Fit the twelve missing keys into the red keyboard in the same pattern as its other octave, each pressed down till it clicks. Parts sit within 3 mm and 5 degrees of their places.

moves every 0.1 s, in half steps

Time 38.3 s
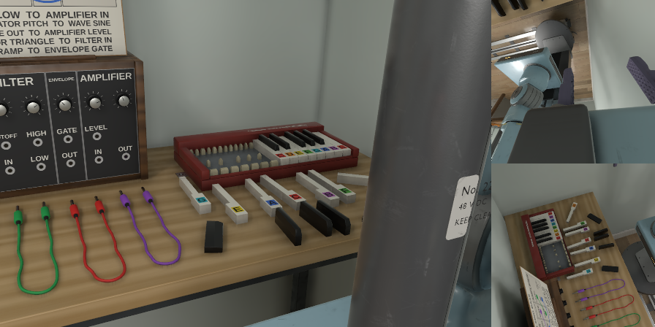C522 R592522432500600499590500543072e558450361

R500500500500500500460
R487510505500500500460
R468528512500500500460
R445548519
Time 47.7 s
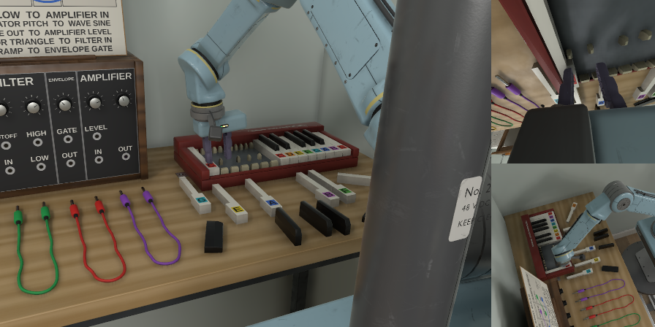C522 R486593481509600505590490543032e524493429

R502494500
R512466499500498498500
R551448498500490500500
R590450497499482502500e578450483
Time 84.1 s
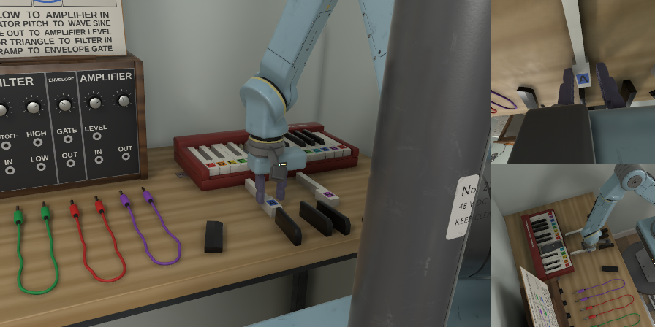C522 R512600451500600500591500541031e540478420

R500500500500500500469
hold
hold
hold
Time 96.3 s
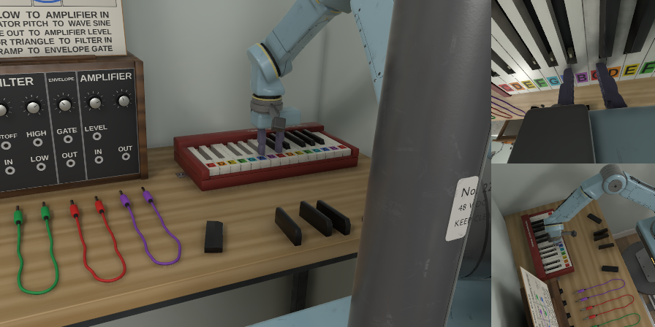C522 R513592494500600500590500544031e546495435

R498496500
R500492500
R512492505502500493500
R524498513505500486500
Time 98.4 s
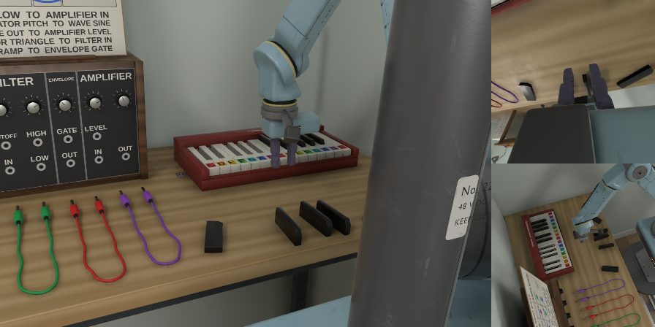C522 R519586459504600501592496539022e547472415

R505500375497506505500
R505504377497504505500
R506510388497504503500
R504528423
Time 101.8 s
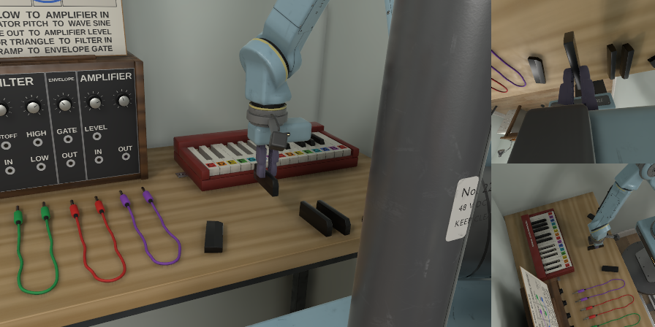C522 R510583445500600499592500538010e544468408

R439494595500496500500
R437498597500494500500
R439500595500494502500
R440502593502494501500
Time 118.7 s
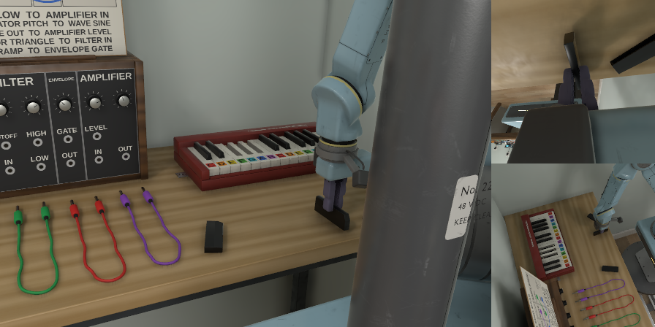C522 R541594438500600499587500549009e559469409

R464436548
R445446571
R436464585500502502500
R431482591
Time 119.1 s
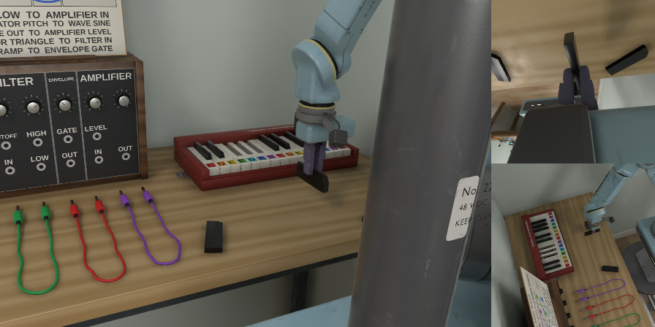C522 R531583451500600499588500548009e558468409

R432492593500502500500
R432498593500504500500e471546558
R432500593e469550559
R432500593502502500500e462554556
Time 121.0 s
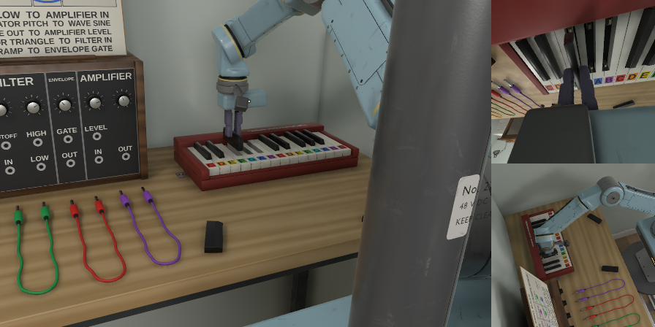C522 R495585501501600500590499544009e535500437

R498516507
R500516502
R500514500
R500516500
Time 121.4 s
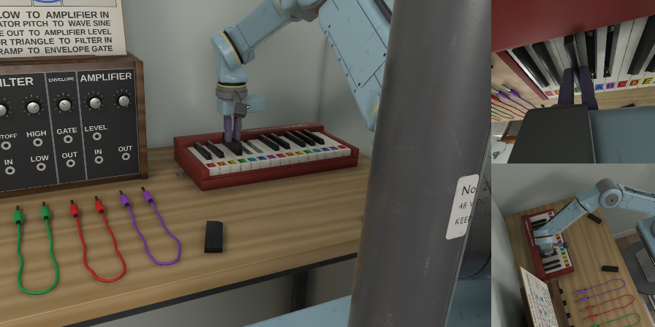C522 R495588501501600500590499544009e534503438

R500518500
R500518502
R500520502
R500518502
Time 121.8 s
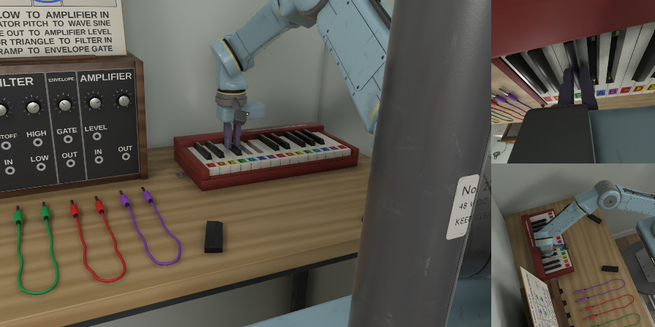C522 R495592501501600500590499544009e533505439

R500514502
R500516502
R500518502
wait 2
R500510502
R500502502
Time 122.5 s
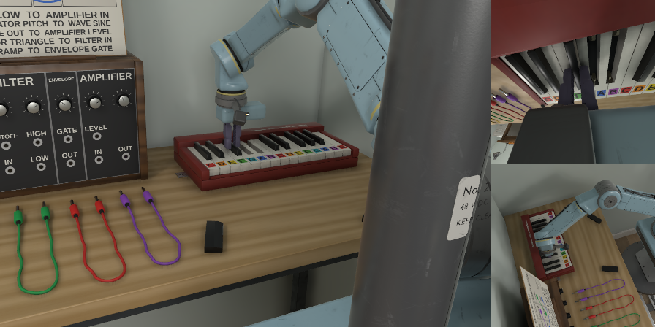C522 R495592501501600500590499544009e533505439

R500500502
hold
hold
R500500502500500500524
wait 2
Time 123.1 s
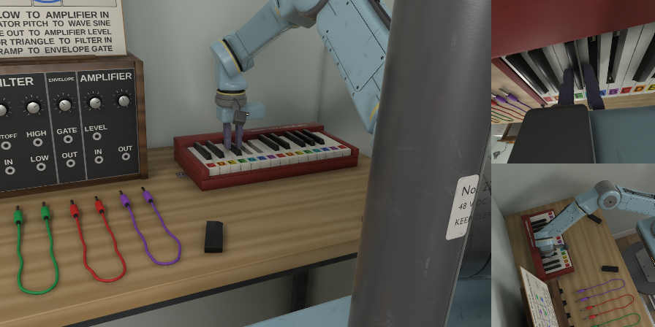C522 R494592501501600500590499544021e533505439

hold
hold
hold
R502484500
R501458498
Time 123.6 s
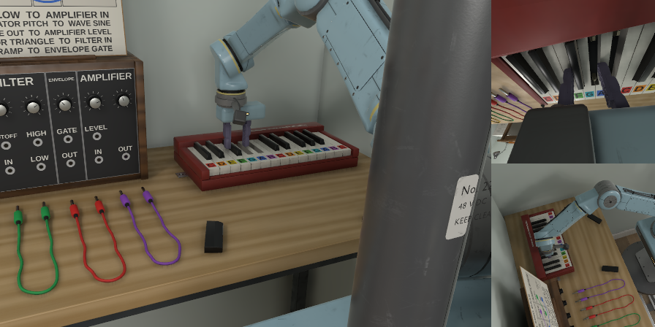C522 R494591501501600500590499544034e533504439

R502438481500516502500
R499436455499542502500
R499444436499564504500e513426452
R498462431499574506500
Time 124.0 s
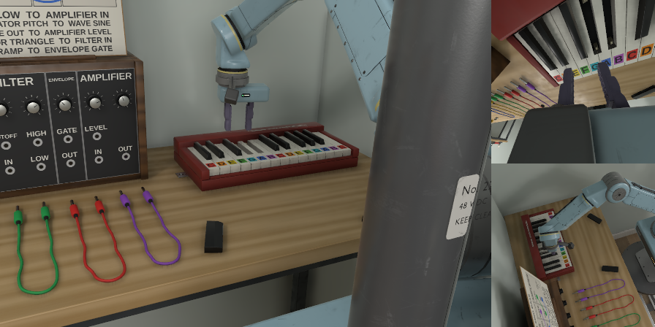C522 R495578493499600500598501518034e535491431

R500478432499578506500
R499488435499578506500
R499494436499580506500
R500496440501580506500
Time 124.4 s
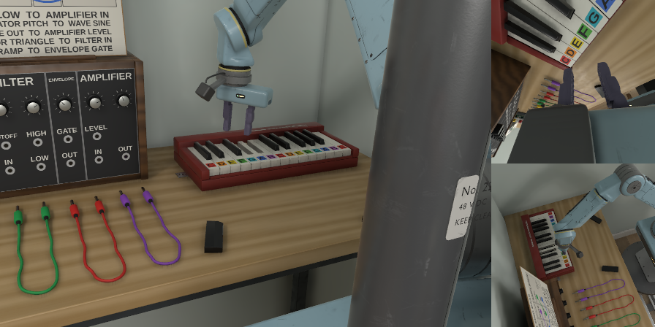C522 R495575478495600503591506460034e534479420

R499498445501578506500
R499498447503580505500
R502500448503580503500
R501500446505580503500
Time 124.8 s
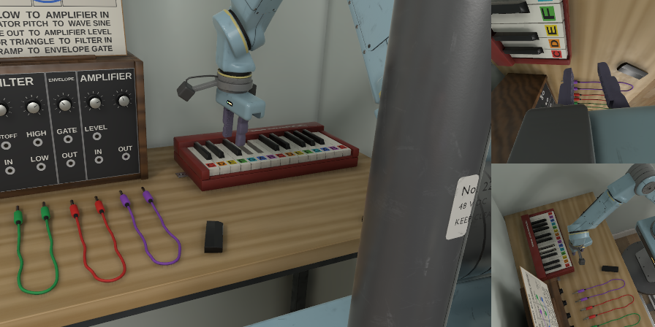C522 R495574467494599509552511416034e529471408

R502500448505580503500
R501500446504582501500e465478447
R501500446504582501500e463482447
R503500446506580499500e460486446
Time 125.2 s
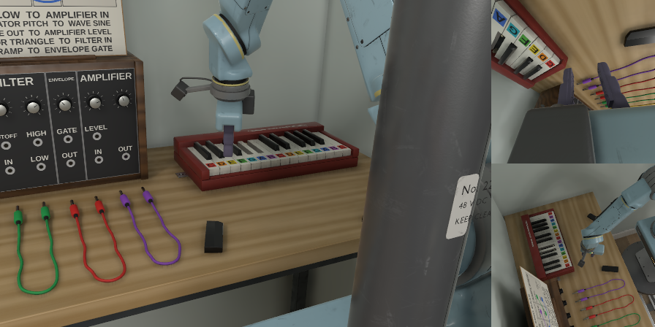C522 R495574455501599515495515401034e521466396

R503502444506580499500e458492444
R503504444506580499500
R502506442503580497500
R503510437503582495500
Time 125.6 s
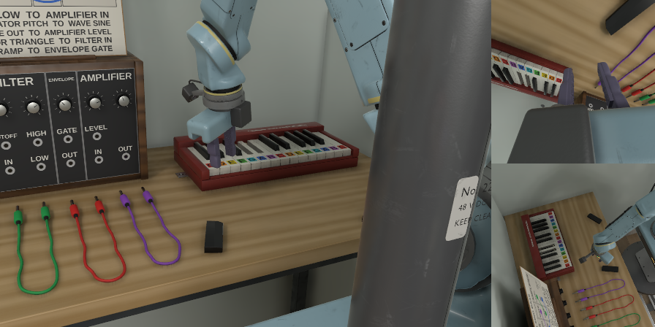C522 R496575443512598516441520422034e512464384

R504514441503574495500
R502516450501558496500
R502518456501550496500
R499524455501550496500
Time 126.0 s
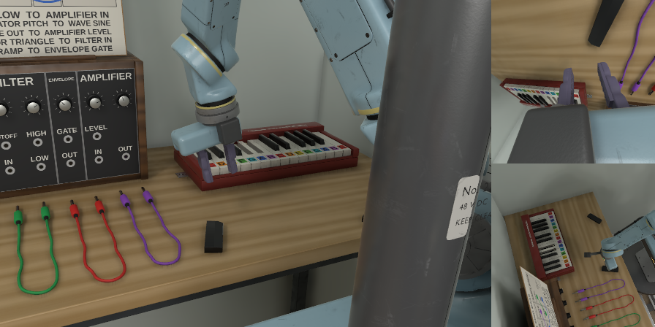C522 R497578431521597509412523458034e500467374

R500542451501558496500
R503558452499560496500e394574452
R500560467500538498500e418568475
R501550485500514500500e449548494
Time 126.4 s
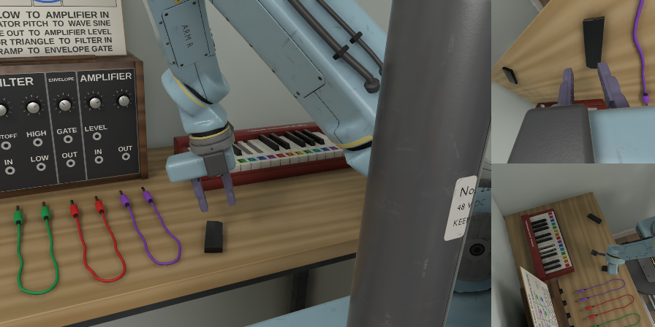C522 R497589422526597501404526494034e480481365

R501528496500504500500
R500508500
hold
hold
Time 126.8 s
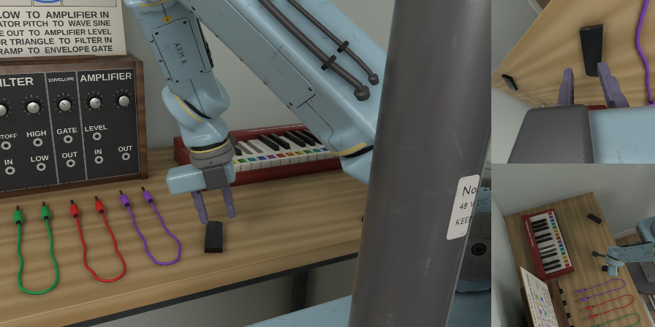C522 R497592421526597500404526496034e477484365

hold
hold
hold
R500518502e484518504
R499536504e470536505
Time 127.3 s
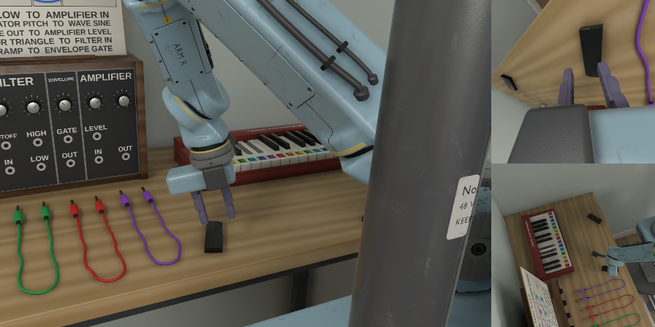C522 R497594422526597500403526496034e476485365

R499536502e472536505
R498522500e482524500
R496510499e485516496
R494510499e484518492
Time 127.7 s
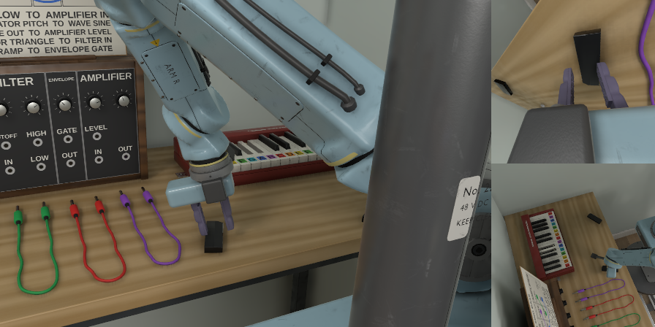C522 R496598422525597500403525496032e472491366

R494510499e483520490
R494510499e483522488
R492512500e483524488
R492512500e483524488
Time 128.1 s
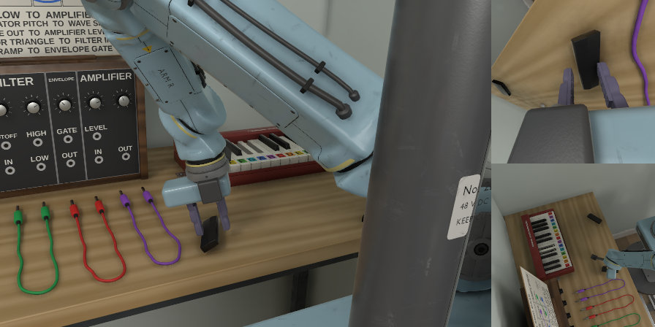C522 R494599422525597500403525496034e469494363

R498512499e483524490
R498506499500498500500e487516491
R496502499501498512500e503494505
R494498499500500525500
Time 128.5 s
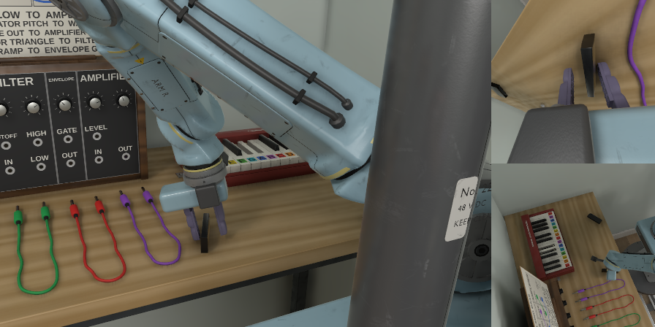C522 R494600422522598500403522495034e468496362

R486486501498502533500
R478478501498500535500
R484482500499500521500
R494494499499500506500
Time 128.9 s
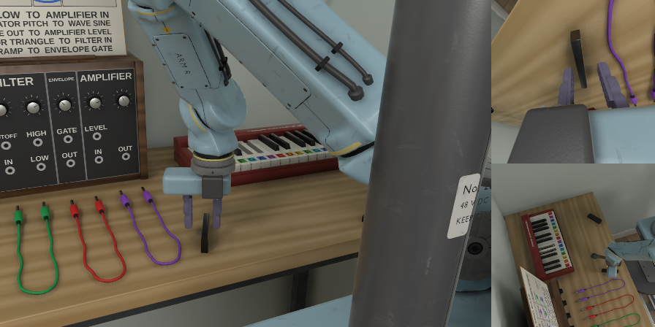C522 R490597422501600499400501495034e477485369

R498500500
hold
hold
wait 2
R496502499
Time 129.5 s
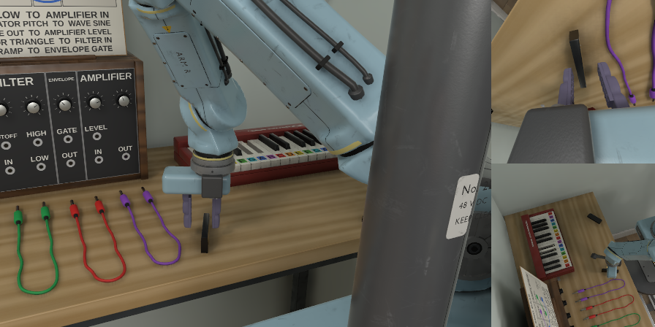C522 R490597422500600499400500495034e477485369

R492506500
R494504499
hold
hold
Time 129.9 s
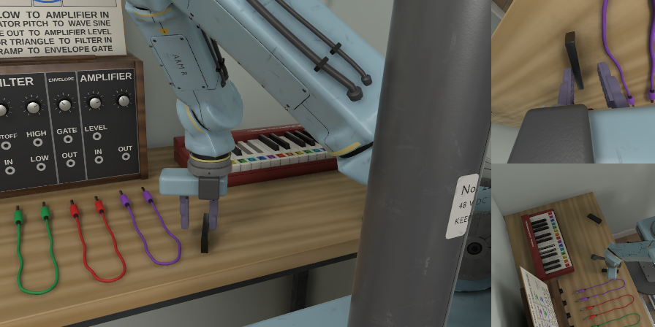C522 R489598422500600499400500495034e476486369

hold
R500500500500502500466
hold
hold
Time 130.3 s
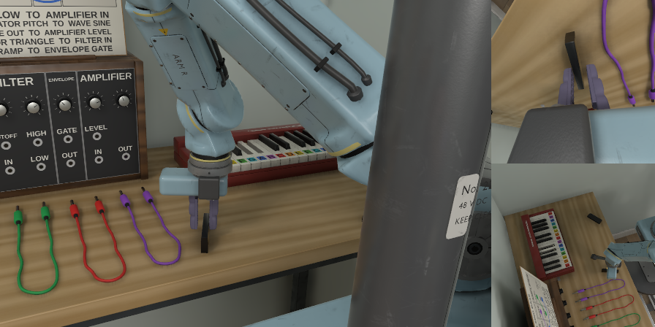C522 R489598422500600499400500496012e476486369

hold
hold
hold
R500496500
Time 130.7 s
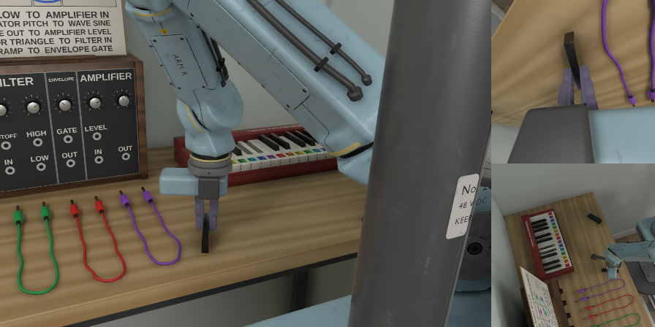C522 R489598422500600499400500496009e476486369

R500474502
R500448510500494500500
R505434528500470500500
R507434546500444500500
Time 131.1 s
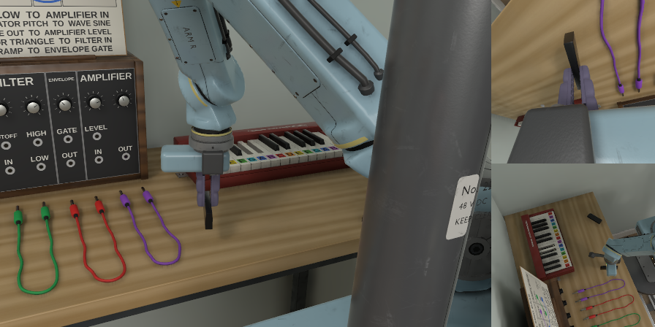C522 R490587426500600499402500481009e481480367

R510448557502430500500
R509464562502424500500
R509478562500422500500
R509484562500420500500
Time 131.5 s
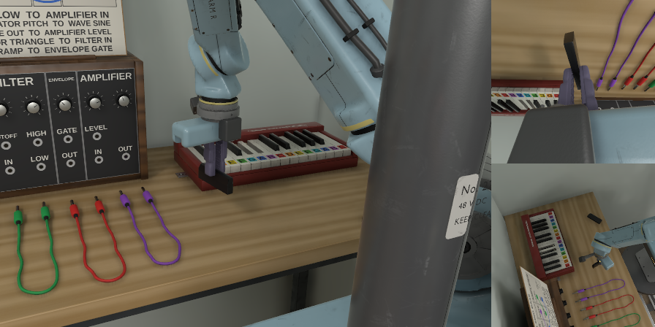C522 R492579439500600500428500430009e491474376

R510490557500422500500
R507494554502422500500
R509498553502422501500
R508498551500420500500
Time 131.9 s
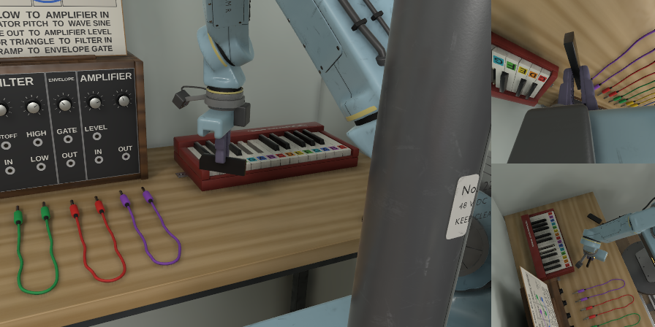C522 R493578451500600500479500402009e498473388

R508498551500422500500
R506500552500420500500
R508500551502420500500
R508500550502420500500
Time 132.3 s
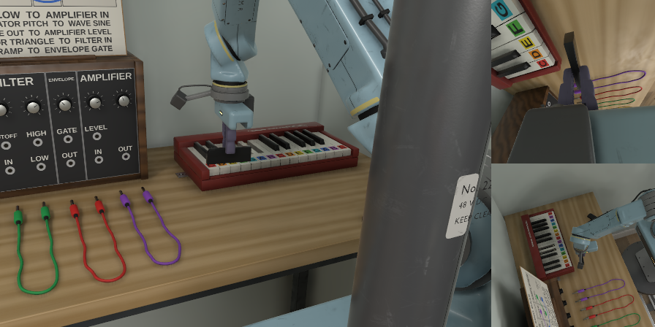C522 R495578462500600500539500408009e505475398

R508500550500422500500
R506500552500422500500
R507500554500422500500
R509500553502420500500
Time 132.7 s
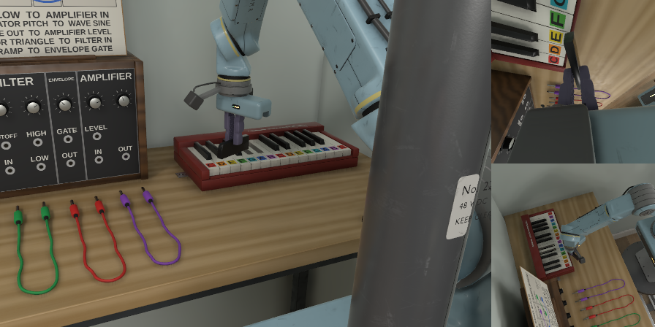C522 R497578473500600500584500446009e511478408

R510502557502420500500
R508500558500420500500
R509502564500420500500
R512504565502422500500
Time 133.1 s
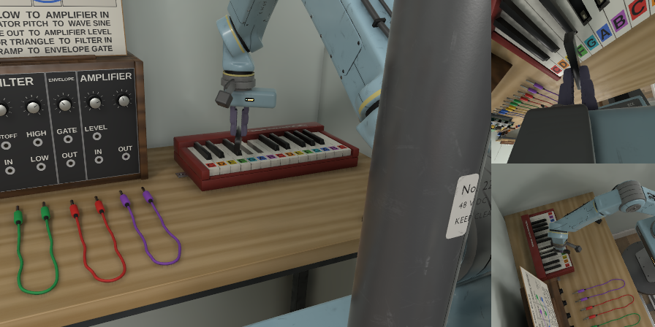C522 R499579487500600499600500503009e518484419

R511508571502424500500
R510514574502432500500
R510524566500456500500
R507528546500480500500
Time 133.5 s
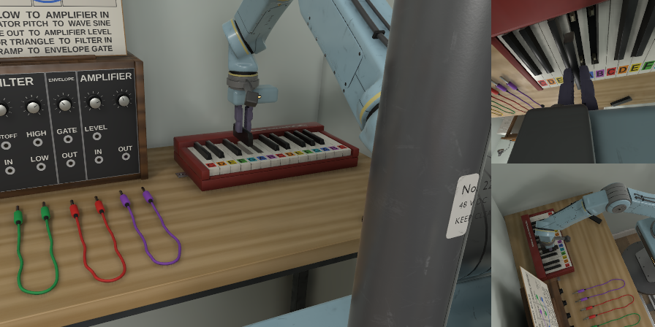C522 R501582501501600499590500543009e523495430

R504520524
hold
hold
hold
hold
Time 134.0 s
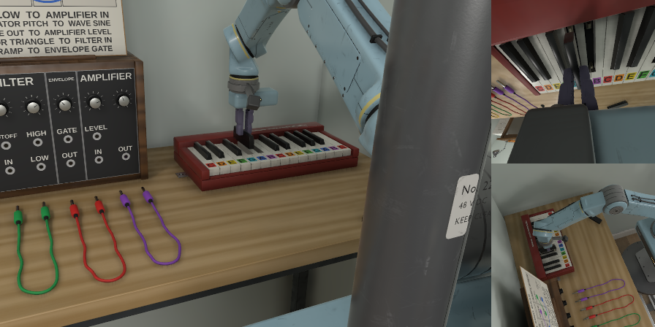C522 R501584503501600500590500544009e523498433

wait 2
R499506502
R497512505500498500500
R497516505
R499514502
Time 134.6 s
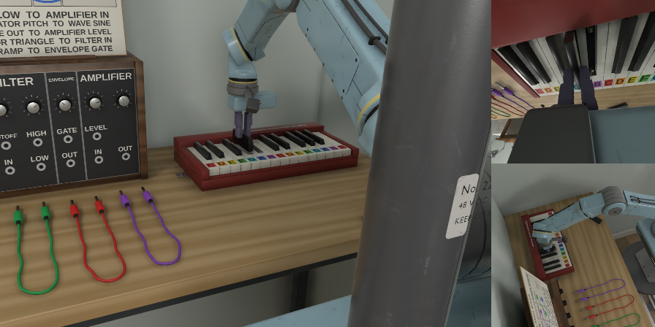C522 R501586504501600500589500545009e523500434

R500514500
R500516500
R500518502
R500518502
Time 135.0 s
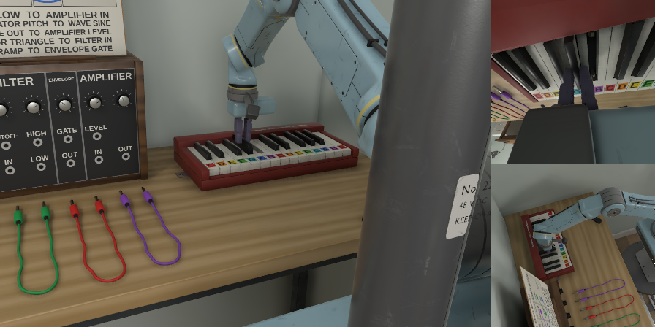C522 R501590504501600500589500545009e522501434

R500520500
R500518500
R500514500
R498516500
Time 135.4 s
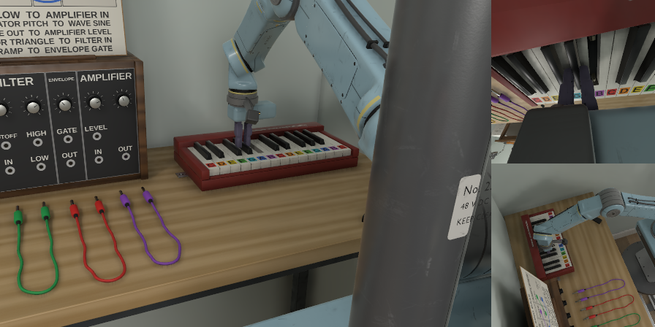C522 R501592504501600500589500545009e522503435

R500518500
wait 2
R498510500
R498502500
R500500500
hold
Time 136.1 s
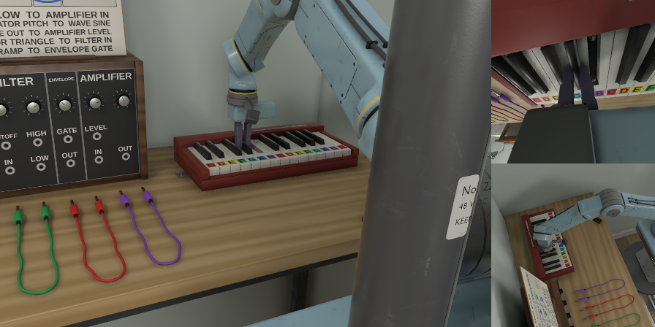C522 R501592504501600500589500545009e522502435

hold
R500500500500500500524
hold
hold
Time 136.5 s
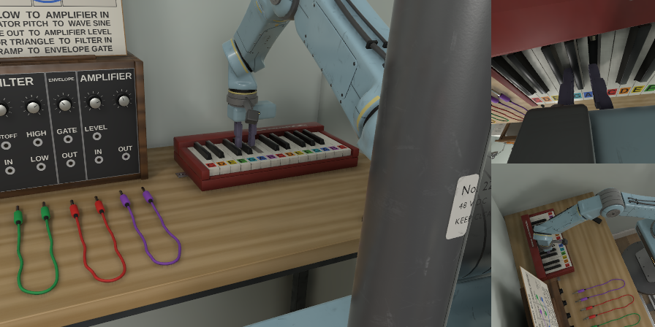C522 R501592504500600500589500545028e522502435

R500500500
hold
hold
R502486500
R503460497
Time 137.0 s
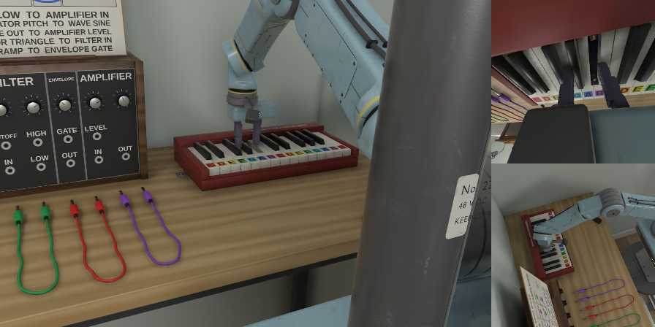C522 R500592504500600500589500545034e522502435

R517438486500490500500
R541432465499474502500
R562440448497458505500
R572460439495444505500
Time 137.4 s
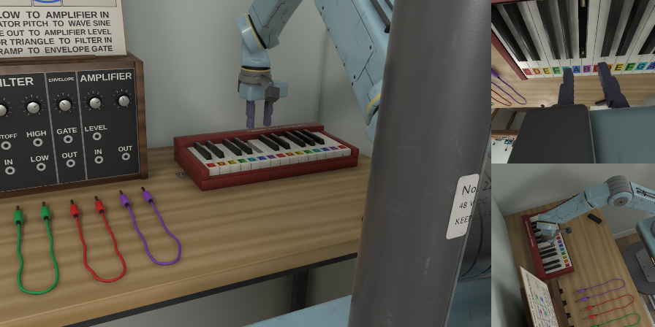C522 R509577497499600499580502560034e530489428

R575478435495436505500
R575490435493432506500
R571496438493430504500
R568500442492430502500
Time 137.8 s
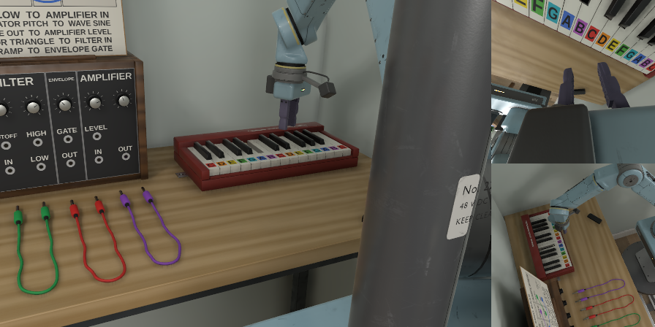C522 R524574483497600493541508591034e545478421

R570500442492428502500
R568500442490428502500
R568500442490428500500
R570500442491428498500
